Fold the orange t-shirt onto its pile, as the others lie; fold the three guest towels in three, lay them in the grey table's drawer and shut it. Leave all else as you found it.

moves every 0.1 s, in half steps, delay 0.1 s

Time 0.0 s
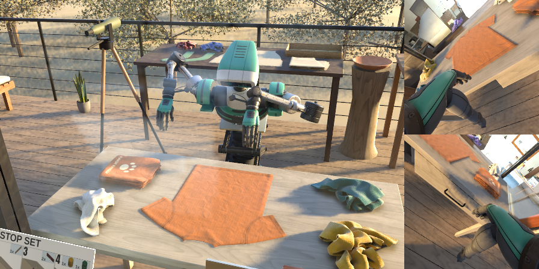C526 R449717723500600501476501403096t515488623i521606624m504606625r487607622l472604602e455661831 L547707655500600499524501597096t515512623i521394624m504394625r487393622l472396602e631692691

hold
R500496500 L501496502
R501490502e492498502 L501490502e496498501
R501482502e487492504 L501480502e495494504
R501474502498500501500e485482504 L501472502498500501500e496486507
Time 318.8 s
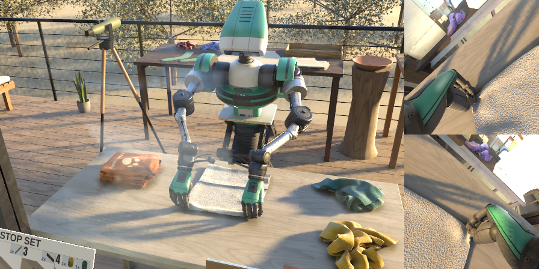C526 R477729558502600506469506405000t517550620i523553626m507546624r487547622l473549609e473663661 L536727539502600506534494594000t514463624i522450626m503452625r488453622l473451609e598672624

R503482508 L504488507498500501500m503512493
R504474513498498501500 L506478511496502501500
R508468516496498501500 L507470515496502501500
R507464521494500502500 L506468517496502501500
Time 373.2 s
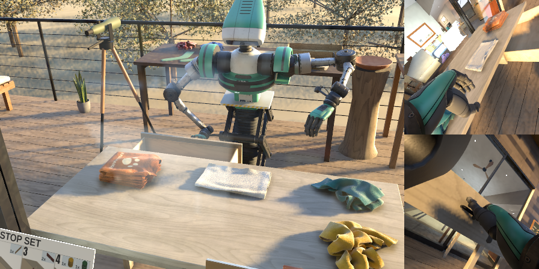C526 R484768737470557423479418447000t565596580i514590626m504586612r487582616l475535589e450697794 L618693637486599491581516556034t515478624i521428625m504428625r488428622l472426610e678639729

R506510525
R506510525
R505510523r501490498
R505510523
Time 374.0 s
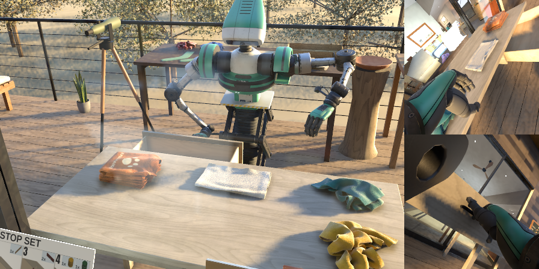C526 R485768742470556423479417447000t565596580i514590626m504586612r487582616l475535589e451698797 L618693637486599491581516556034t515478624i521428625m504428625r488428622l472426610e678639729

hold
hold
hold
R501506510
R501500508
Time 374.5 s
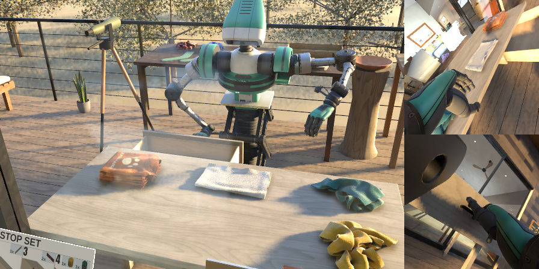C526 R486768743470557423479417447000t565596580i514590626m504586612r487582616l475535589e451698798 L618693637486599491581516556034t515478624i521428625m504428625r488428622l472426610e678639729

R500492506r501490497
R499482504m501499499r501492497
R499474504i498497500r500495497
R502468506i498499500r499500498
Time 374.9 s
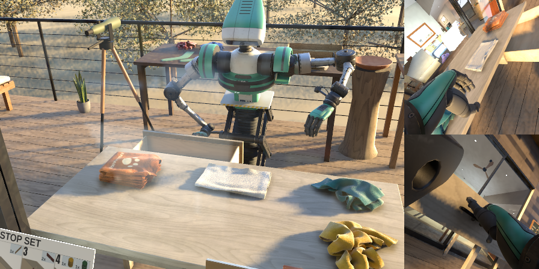C526 R485767743470557424479418447000t565596580i514584627m504584611r488577615l475535589e450696798 L618693637486599491581516556034t515478624i521428625m504428625r488428622l472426610e678639729

R502468506i499498500r498504499
R501472504r498509501
R499472503r500502503
R501472502r501496503
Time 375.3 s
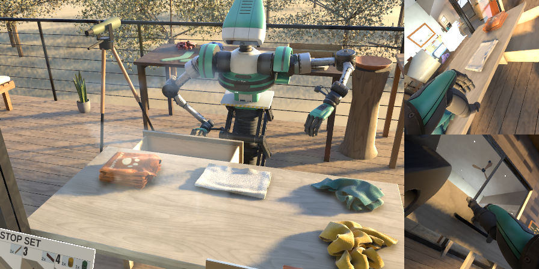C526 R486759744469556424479417448000t565596580i514583627m504583611r486583615l475535589e447692800 L618693638486599491581516556034t515478624i521428625m504428625r488428622l472426610e678639729

R501478502r501493503
R501486502r501496503
Rr501499503
R500498500r500502503
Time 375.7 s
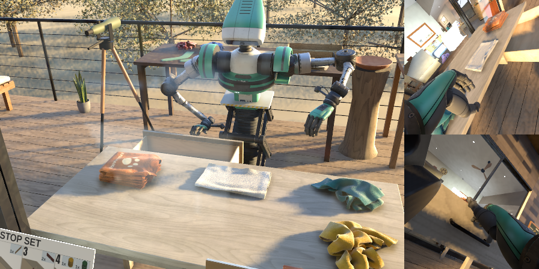C526 R486755744469556423479417448000t565596580i514583627m504583611r487577619l475535589e446690800 L618693637486599491581516556034t515478624i521428625m504428625r488428622l472426610e678639729

hold
Rr500502501
R500498500 Lt500503500i500497500m500497500r500497500l500496499
R498488501 Lt500509500i500491500m500491500r500491500l500491499
R494474502498498501500
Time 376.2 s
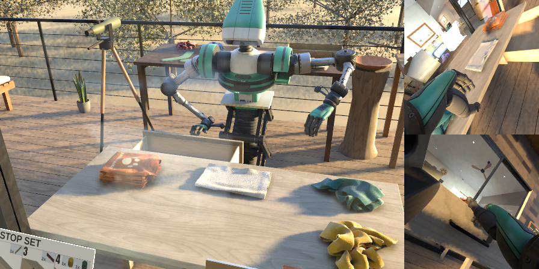C526 R486755744469556423479417448000t565596580i514583627m504583611r488579621l475535589e446690800 L618693637486599491581516556038t515479624i521427625m504427625r488426622l472424609e678639729

R492458501 Ll500495500
R489444499498496501500
R486432496498494501500 L497500499
R483426493496494501500 L497500497
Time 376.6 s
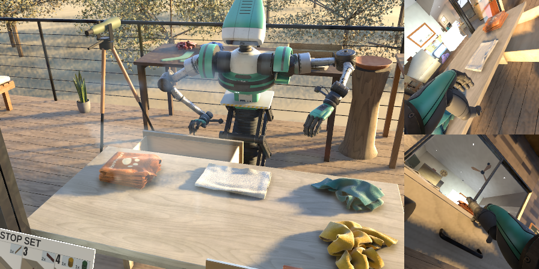C526 R483743744471555422481417448000t565596580i514583627m504583611r488580621l475535589e440680802 L618693637486599491581516556052t515487624i521420625m504419625r488419622l472417609e678639729

R484430488496494501500 L494500496
R484440482496494501500 L494500496
R485456473497492499500 L492502494500496500500
R486470463499492498500 L489502491500494500500
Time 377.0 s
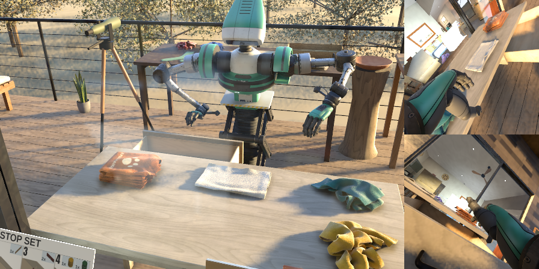C526 R480731740474554420483416449000t565596580i514583627m504583611r488580621l475535589e436671802 L617693636486599491581516556052t515487624i521420625m504419625r488419622l472417609e678640728

R482480445502490499500 L479504486500492500500
R477484428503488501500 L471506480500490500500
R472488412502488499500 L463510476500488500500
R471490402502488499500 L458510474500488500500
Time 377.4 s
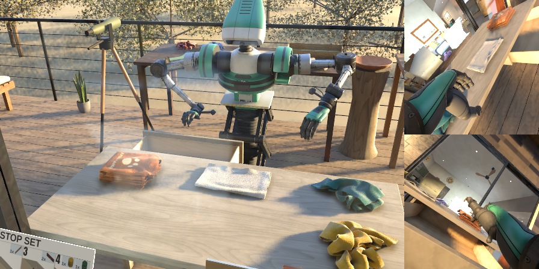C526 R476727725481555419488417446000t565596580i514582627m504583611r488580621l475535589e433661801 L611694632487599490577516562052t515487624i521420625m504419625r488419622l472417609e677643723

R471488398504488499500 L454510473500488500500
R473488402506490498500 L452512474500488500500
R479486408510492499500 L452514474499488498500
R489484413515496500500 L452514475499488498500
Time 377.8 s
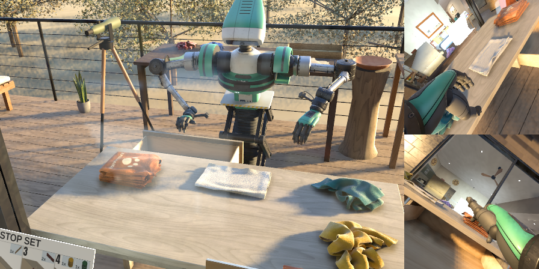C526 R471725706487558419491418443000t565596580i514582627m504583611r488580621l475535589e432659799 L602697627488599490572516568052t515487624i521420625m504419625r488419622l472417609e675648717

R504480413520498498500 L448516477498486501500
R518478412524500496500 L445518478498486501500
R530478411526500496500 L440522477500486500500
R542478407526500496500e501546443 L438522478500484500500
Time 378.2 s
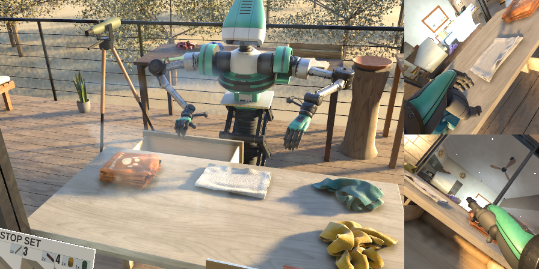C526 R473721688490570429490428431000t565596580i514582627m504583611r488580621l475535589e432661795 L590700622489599488564516575052t515487624i521420625m504419625r488419622l472417609e670656708

R550478406524500496500e505552423 L438524478499484498500
R554480407524500496500 L441524479497484499500
R555484409526500496500 L445522480498486501500
R551484410527500498500 L452520482500486500500
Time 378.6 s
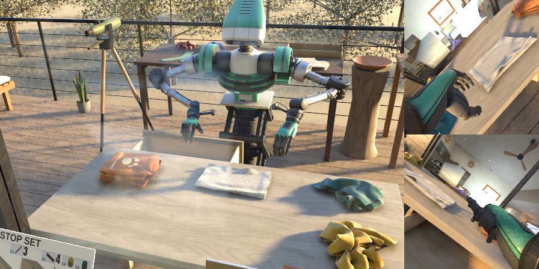C526 R483717668492582443488443419000t565596580i514582627m504583611r488580621l475535589e433672780 L577706617491599487555516582052t515487624i521420625m504419625r488419622l472417609e661664699

R548486413526502496500 L459518484500488500500
R545488416526504496500 L463518484500488500500
R543490419524506496500e543508392 L468516485497490499500
R544490421524508496500 L470514486497492499500
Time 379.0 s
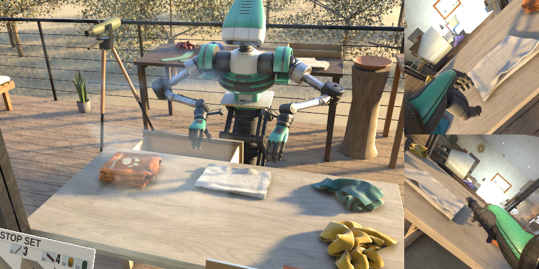C526 R494715648494592462484462409000t565596580i514582627m504583611r488580621l475535589e442679752 L568710613492599486547516587052t515487624i521420625m504419625r488419622l472417609e651671692

R543492425523508495500 L475514487500492500500
R541492430522508495500 L477512488500492500500
R535494440518506496500 L482510491500494500500
R529494453514504498500 L487508494500496500500
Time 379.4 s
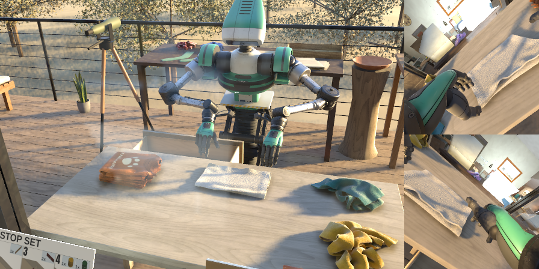C526 R503714634496598479478478405000t565596580i514582627m504583611r488580621l475535589e454678733 L563713610493599486542515589052t515487624i521420625m504419625r488419622l472417609e646674689

R521496466510504499500 L491506497500496500500
R514496477506504498500 L495504497
R506498487504502499500 L497500499
hold
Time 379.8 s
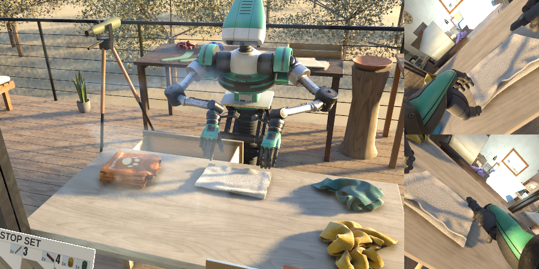C526 R506714629496599485476485404000t565596580i514582627m504583611r488580621l475535589e460677727 L562714609494599486540515590052t515487624i521420625m504419625r488419622l472417609e644675688

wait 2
R501500502
hold
Rt507491506i500503500m500502502
Rt511465523i502511499m500506506r500505501l499503504
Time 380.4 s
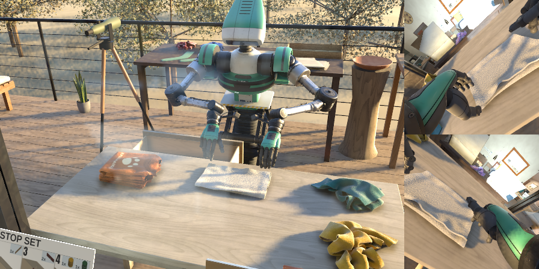C526 R506714629496599485476485404000t566594581i514583627m504584611r488580621l475535589e460677727 L562714609494599486540515590052t515487624i521420625m504419625r488419622l472417609e644675688

Rt496434539i504517498m499511510r500511501l498514515
Rt459413538i506519497m499518511r500522501l495538521
Rt446430523m500516508r500518499l498560509
Rt455459506r500512499l501551497
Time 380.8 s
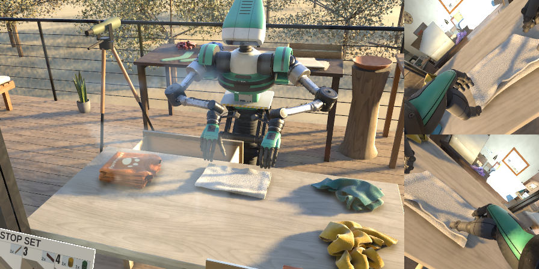C526 R506714629496599485476485404067t551519624i519603625m503600623r488597623l470562610e460677727 L562714609494599486540515590052t515487624i521420625m504419625r488419622l472417609e644675688

Rt478479497r500507499
Rt490490497l501511495
Rt495501500i501498501m500497500r500497500l501502499 L500500500
R500500500t498510501i501492501m500491500r500490500l501496503 L500502500
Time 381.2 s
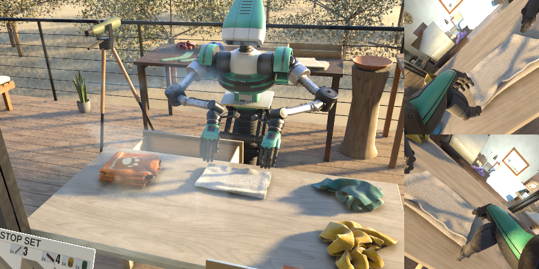C526 R506714629496599485476485404096t516489624i521605624m504606625r488606622l471604603e460677727 L562714609494599486540515590052t515487624i521420625m504419625r488419622l472417609e644675688

R500504500t499512501i500489501m500488500r500488500l501492504 L500504500498498501500
R500508500t500511500i500488500m500488500r500489500 L501506502
R500510500t500509499i500489500m500488500r500489500l500492503 L501510502
R501512502498502501500t500509500i500489500m500488500r500488500l500490502 L501512502500498500500e500498500
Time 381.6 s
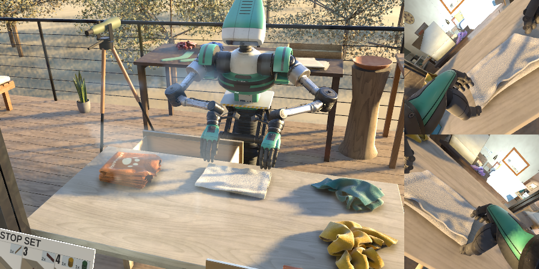C526 R506715629496599485476485404073t515503625i521592625m504592625r488592622l473594607e460677727 L562715610494599485540516590052t515487624i521420625m504419625r488419622l472417609e644675688

R501514502t500503500i500498500m500499500r500495500l499494501 L501514502
R500516500t501517499i500492500m500496500r500496500l499496500 L500514500498498501500
R500516500t500503500i500497500m500496500r500497500l499502499 L501516502
R500516500498502501500t500502500i500496500l499504498 L501516502500498500500
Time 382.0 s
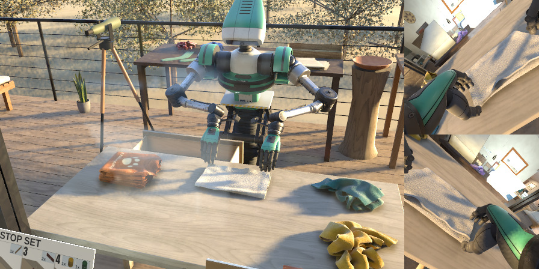C526 R506719629496599484475484405050t516517624i521581626m504583625r488582622l473581611e461679727 L562719610493599485538517591052t515487624i521420625m504419625r488419622l472417609e644676689

R500516500i500499500m500497500l500498499e500500500 L501516502500498500500
R500516500l499502498 L498516501498498501500
R500514500l499502498 L498514501498498501500
R501516502500502500500 L501514502500498500500
